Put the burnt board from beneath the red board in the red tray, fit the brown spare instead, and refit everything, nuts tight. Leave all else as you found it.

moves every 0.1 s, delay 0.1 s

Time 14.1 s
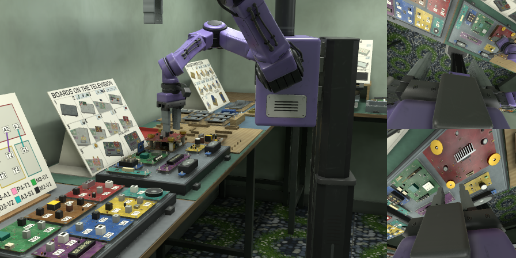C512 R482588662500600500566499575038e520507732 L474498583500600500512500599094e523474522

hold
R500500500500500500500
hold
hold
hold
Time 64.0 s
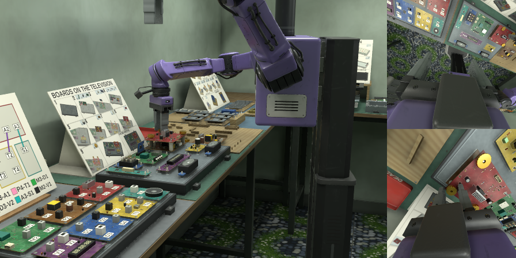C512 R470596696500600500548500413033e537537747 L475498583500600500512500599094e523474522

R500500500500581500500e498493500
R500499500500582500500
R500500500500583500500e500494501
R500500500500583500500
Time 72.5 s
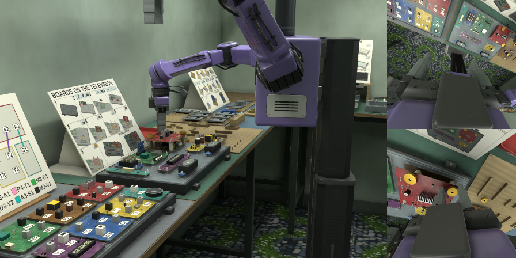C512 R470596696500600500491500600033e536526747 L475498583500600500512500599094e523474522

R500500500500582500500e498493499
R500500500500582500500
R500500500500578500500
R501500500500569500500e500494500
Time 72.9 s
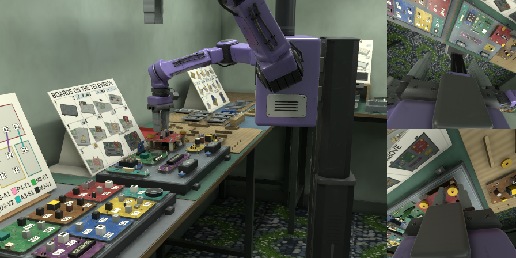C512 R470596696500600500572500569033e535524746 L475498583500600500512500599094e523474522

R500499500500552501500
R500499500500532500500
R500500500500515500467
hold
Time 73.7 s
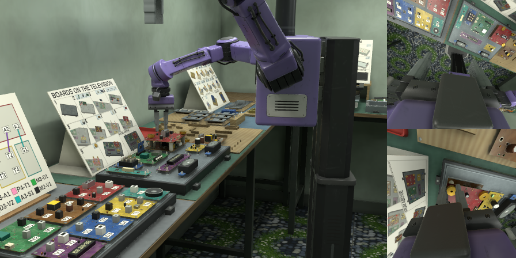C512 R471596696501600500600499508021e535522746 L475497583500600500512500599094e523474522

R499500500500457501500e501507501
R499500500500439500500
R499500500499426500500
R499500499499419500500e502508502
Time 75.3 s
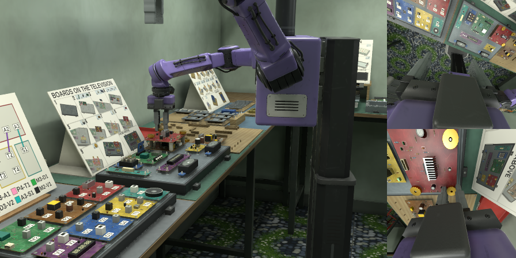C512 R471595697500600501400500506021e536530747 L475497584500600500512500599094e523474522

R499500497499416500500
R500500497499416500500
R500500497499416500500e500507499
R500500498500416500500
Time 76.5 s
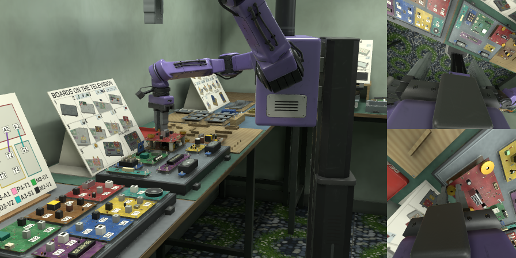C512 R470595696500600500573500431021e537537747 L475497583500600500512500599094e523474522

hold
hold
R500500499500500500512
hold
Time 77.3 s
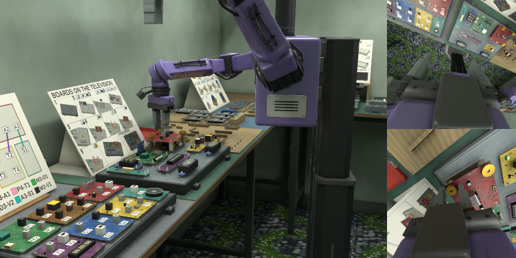C512 R470595696500600500576500435033e537537747 L475498583500600500512500599094e523474522

R500500500500532500500
R500500500500553500500e500495501
R500500500500568500500
R500500500500577500500e500495501
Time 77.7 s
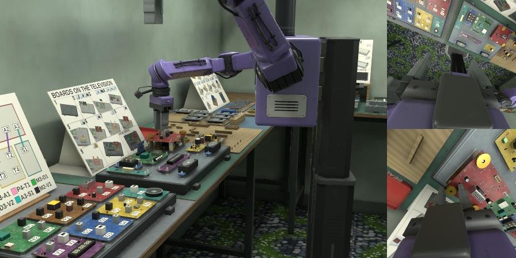C512 R470595696500600500548500412033e537536747 L475498583500600500512500599094e523474522

R500500500500581500500
R500500501500582500500
R500500500500583500500e500494501
R500499500500583500500
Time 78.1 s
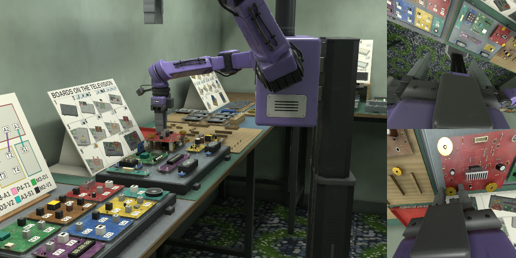C512 R470596696500600500465500406033e537534747 L475498583500600500512500599094e523474522

R500499500500583500500
R500499500500583500500e499494500
R500500500500583500500
R501500500500583500500
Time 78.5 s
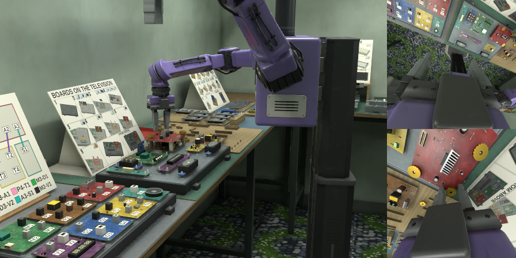C512 R470595696500600500405500469033e537532747 L475497583500600500512500599094e523474522

R501500500500583500500e499492500
R500500500500583500500
R500500500500583500500e499494500
R500500500500583500500
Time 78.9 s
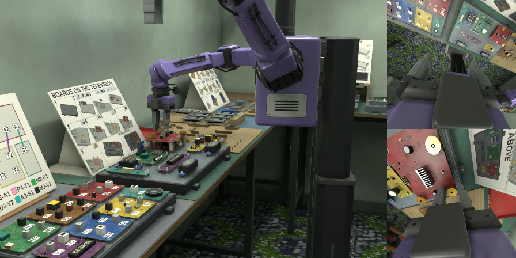C512 R470595696500600500417500555033e536529747 L475498583500600500512500599094e523474522

R500500500500583500500
R500500500500583500500e500493500
R500500500500583500500
R500500500500583500500
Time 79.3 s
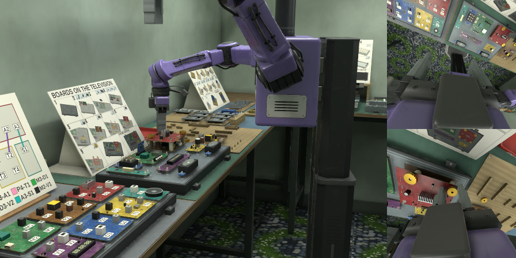C512 R470596696500600500491500600033e536527747 L475497583500600500512500599094e523474522

R500499500500583500500e498493499
R500499500500583500500
R500500500500581500500
R500500500500573500500e500493500
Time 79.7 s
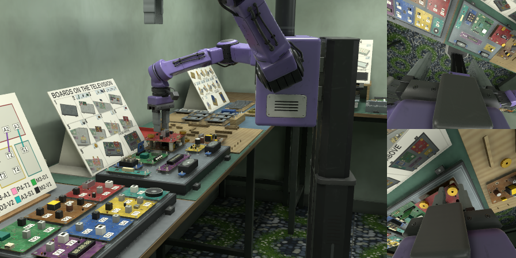C512 R470595696500600500573500569033e535524747 L475498583500600500512500599094e523474522

R500500500500562500500
R500500500500542500500
R500499500500523501467
hold
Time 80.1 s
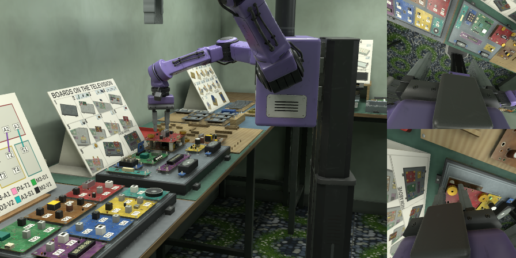C512 R470595696500600500599500512033e535522746 L475498583500600500512500599094e523474522

hold
hold
R499499500500497500500
R499499500500485500500
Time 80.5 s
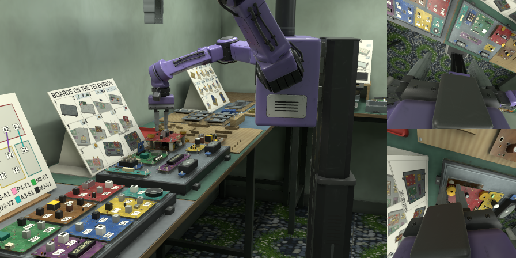C512 R471596696500600500600500507021e535522746 L475497583500600500512500599094e523474522

R499499500500469500500e501504501
R499499500500449500500
R499499500500435500500e502509502
R499499499500426500500
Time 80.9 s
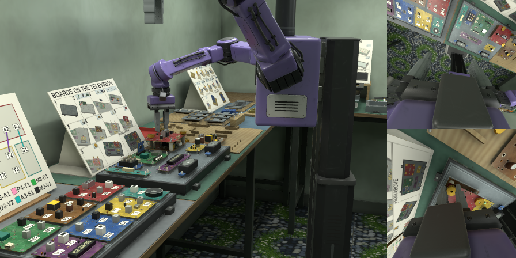C512 R471596696500600500592500540021e535523746 L475497584500600500512500599094e523474522

R499499499500422500500
R499499499499420500500e501509501
R498499499499420500500
R498499499500420500500
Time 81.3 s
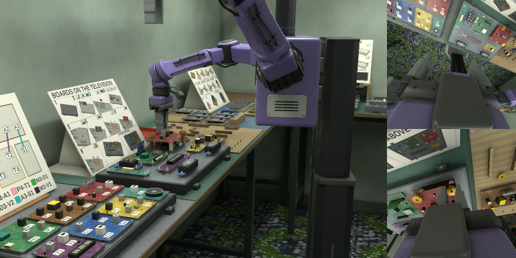C512 R471596696500600500533500594021e536525747 L475497584500600500512500599094e523474522

R498499499500420500500e501509500 Le500499501
R498499499500420500500
R498499498499420500500
R498499498499420500500e501508500
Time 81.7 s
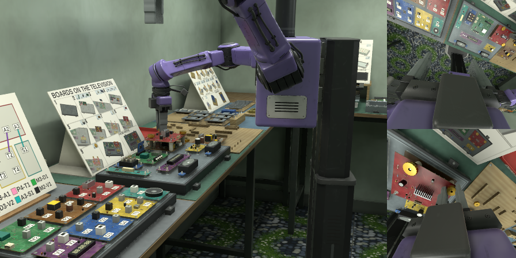C512 R471596696500600500451500587021e536527747 L475497584500600500512500599094e523474523

R498499498499420500500
R499499498499420500500e500510499
R499499498499420500500
R499499497499420500500
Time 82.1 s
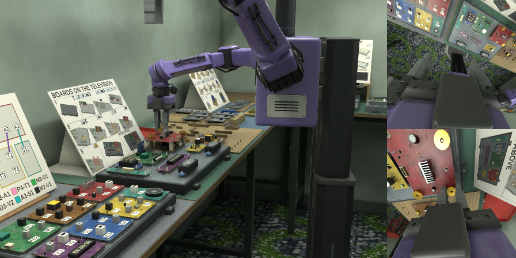C512 R471595697500600500402500520021e536530747 L475497584500600500512500599094e523474522

R499499497499420500500e500509499
R499499497499420500500
R500500498499421500500
R500500498499429501500e502508500
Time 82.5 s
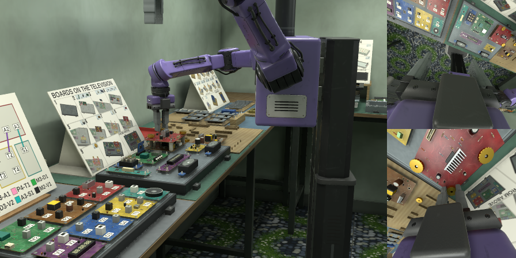C512 R470595696501600500421501439021e536532747 L475497584500600500512500599094e523474522

R500500498500440501500
R500498498500459500500
R500496498500477500500
hold
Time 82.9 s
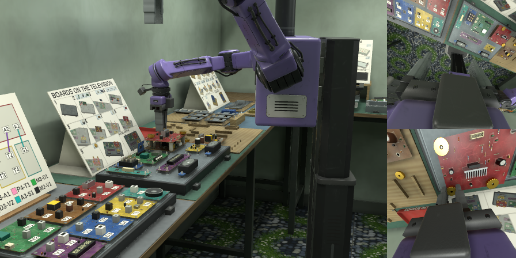C512 R470595696500600501470501405021e537534747 L475498584500600500512500599094e523474522

hold
hold
hold
R500490499
R500482500499502500500
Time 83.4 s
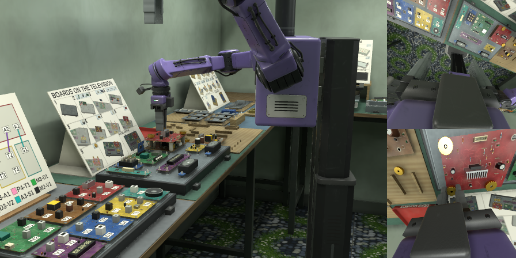C512 R470595696500600501475501403021e537534747 L475498584500600500512500599094e523474522

R500477506499514500500
R500478514500530500500e508491505
R500485522500548500500e509491505
R499491528500561500500e513493507
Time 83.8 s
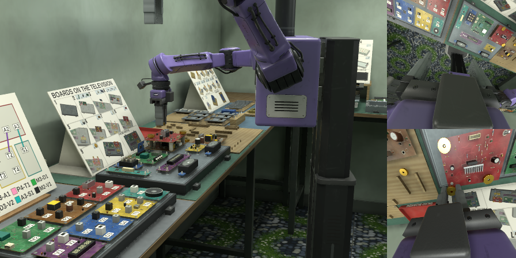C512 R470589697500600500464500407021e538531748 L475498583500600500512500599094e523474522

R498497532500569500500e513491507
R498499533500572500500e514492507
R498499534500573499500e513494506
R499499533500573499500e511495505
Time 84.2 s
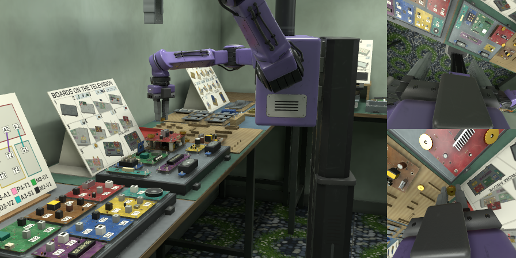C512 R470587707500600500413500451021e542529750 L475498583500600500512500599094e523474522

R499500534500573499500e512496505
R498500534501573500500
R498499534501573500500
R498500534501573500500
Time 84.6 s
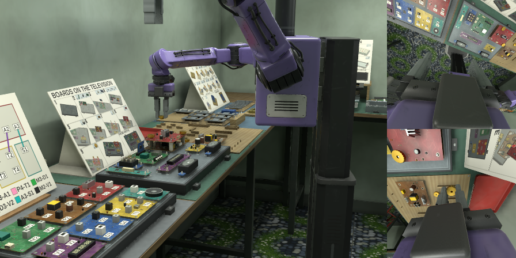C512 R469587717500600500404500528021e546527751 L475498583500600500512500599094e523474522

R498499534500573500500
R498500533500572500500e509497504
R499503531500568500500e508499502
R499507529500563500500e506501502
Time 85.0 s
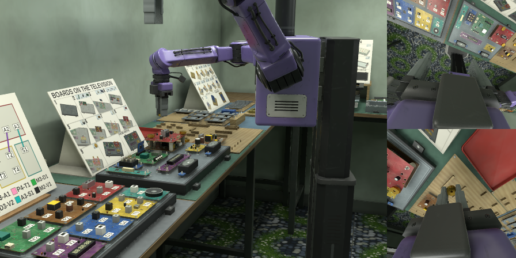C512 R469587728500600500452500588021e549525752 L475498583500600500512500599094e523474522

R499514525501556500500e504502501
R499523521501547500500e502505500
R499535515501533500500
R499546509500520501500
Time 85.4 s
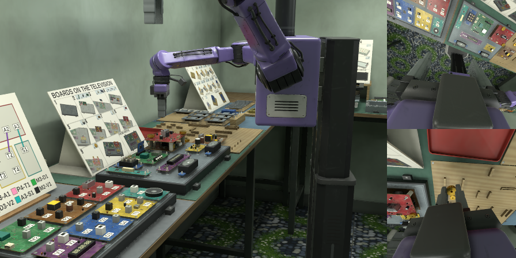C512 R469590736501600500515500599021e550526753 L475497583500600500512500599094e523474522

R500553504
R500552501500504501500
R501543500
R500531500
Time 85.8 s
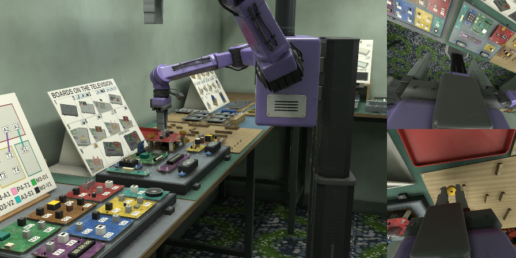C512 R468605739500600500532500595021e548529752 L475498583500600500512500599094e523474522

R500518500
R500508500
hold
hold
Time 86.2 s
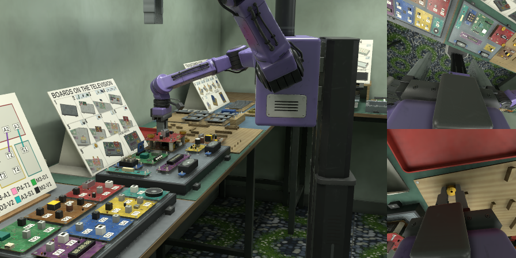C512 R468613739500600500533500595021e547531752 L475498583500600500512500599094e523474522

hold
R500500500500500500513
hold
hold
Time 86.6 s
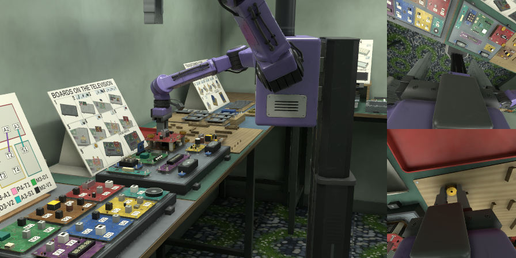C512 R468613739500600500532500595034e547531752 L475498583500600500512500599094e523474522

hold
R500499500
R500492500
R500482500
R500467500
R500454499e508491503
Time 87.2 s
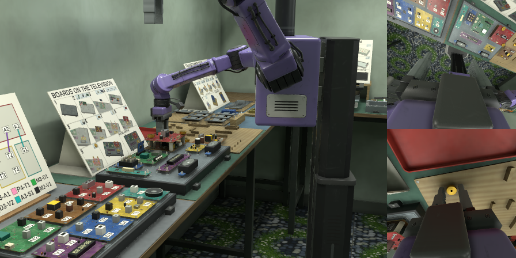C512 R468612739500600500532500595034e547530752 L475498583500600500512500599094e523474522

R500444499e510489504
R500441495500501500500e507489503
R499450477500504500500
R496463453500508499500
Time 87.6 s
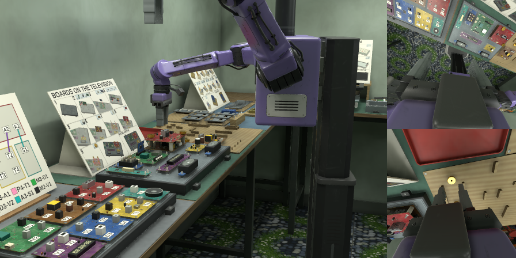C512 R468596738499600500533500594034e550527753 L475498583500600500512500599094e523474522

R495479432500512499500
R493490419500514499503e467493487
R493496414500515500500e463496484
R494499412500515500500e458496479
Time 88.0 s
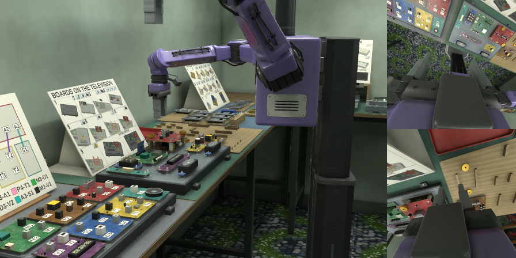C512 R467587721500600500542500591038e545524751 L475498583500600500512500599094e523474522

R494499412499515500500e456494475
R494500414499515500500e455493471
R495500420499514500500e456494468
R495501430499512500500
